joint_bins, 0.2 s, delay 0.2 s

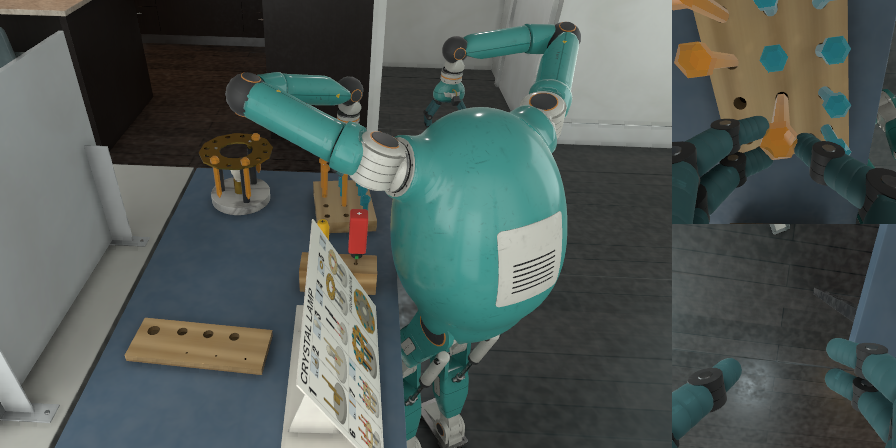R joints 112 80 -82 129 108 -84 2, 361 -199 216, 0 0 -100, 34 94 0, 58, tips 0 -38 145, 12 37 147, -12 36 147. L joints 111 67 -87 130 -81 77 -37, 353 137 161, 1 0 -100, -54 -84 0, 14, tips 0 15 145, 12 -18 146, -12 -14 146. Torso joints 456. Base. Camera -766 768 933, 70 -38 -60, -46 -89 2

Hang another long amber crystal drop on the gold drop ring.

128 128 128 128 128 128 128 117 128 128 128 128 128 128 128 128 128 132 150 136 117 142 144 99 0 128 125 127 128 130 128 128 130 127 128 128 128 128
